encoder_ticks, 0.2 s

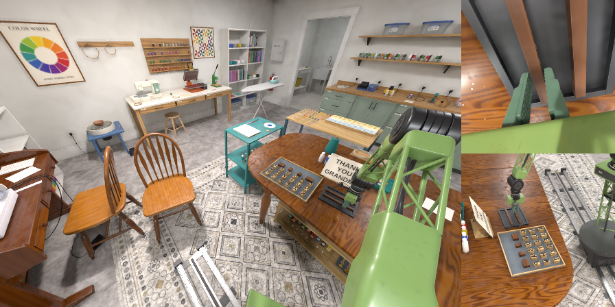R joints 16 57 99 0 24 -84, 865 -227 11, 0 0 -100, 93 -37 0, 21. Torso joints 702. Base. Camera 21 228 878, 75 31 -59, 38 -93 0
2227,2702,3170,2046,2318,1097,21,702,0,0,2048

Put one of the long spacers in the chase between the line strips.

2226,2692,3170,2046,2328,1106,21,702,0,0,2048
